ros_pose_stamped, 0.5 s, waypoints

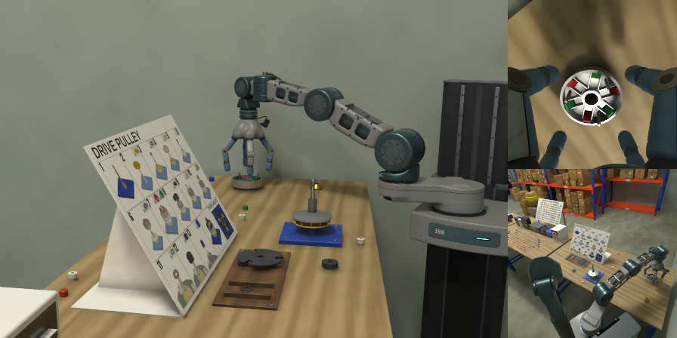R 85 -674 73, 0 0 -100, 80 61 0, 117, tips 0 -68 157, 68 0 158, 0 68 158, -68 0 158. Base. Camera 1741 346 473, -84 -50 -21, -52 86 1
pose: {position: {x: 0.0849, y: -0.6743, z: 0.0734}, orientation: {x: -0.444, y: -0.896, z: 0.000, w: 0.000}}
gripper: {position: 0.1171}
thumb: {thumb_x: 0.0000, thumb_y: -0.0681, thumb_z: 0.1572}
index: {index_x: 0.0681, index_y: 0.0000, index_z: 0.1576}
middle: {middle_x: 0.0000, middle_y: 0.0680, middle_z: 0.1578}
ring: {ring_x: -0.0682, ring_y: 0.0000, ring_z: 0.1577}
base: {forward: 0.0000, left: 0.0000, turn_left: 0.000}

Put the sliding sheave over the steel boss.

pose: {position: {x: 0.0905, y: -0.6775, z: 0.0218}, orientation: {x: -0.444, y: -0.896, z: 0.000, w: 0.001}}
gripper: {position: 0.1174}
index: {index_x: 0.0684, index_y: 0.0000, index_z: 0.1576}
middle: {middle_x: 0.0000, middle_y: 0.0684, middle_z: 0.1577}
ring: {ring_x: -0.0679, ring_y: 0.0000, ring_z: 0.1577}
base: {forward: -0.0002, left: 0.0000, turn_left: 0.000}
